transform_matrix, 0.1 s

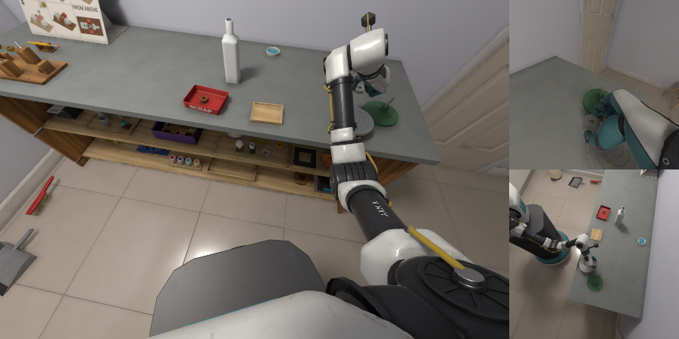R 593 -519 123, 45 -10 -89, -22 -97 0, 18, tips 15 24 124, 16 69 125, 7 45 63, -10 43 56, -22 42 51. Base. Camera 141 -23 512, 48 -14 -87, -23 -97 3
matrix: 0.866 -0.224 0.448 0.593 -0.201 -0.975 -0.099 -0.519 0.459 -0.004 -0.889 0.123; gripper: 0.018; thumb: 0.015 0.024 0.124; index: 0.016 0.069 0.125; middle: 0.007 0.045 0.063; ring: -0.010 0.043 0.056; little: -0.022 0.042 0.051
base: 0.000 0.000 0.000

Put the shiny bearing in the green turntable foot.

matrix: 0.865 -0.224 0.448 0.593 -0.201 -0.974 -0.100 -0.519 0.459 -0.003 -0.888 0.123; gripper: 0.003; thumb: 0.017 0.045 0.118; index: 0.018 0.048 0.119; middle: 0.007 0.044 0.063; ring: -0.011 0.043 0.056; little: -0.021 0.041 0.051
base: 0.004 -0.015 -0.087
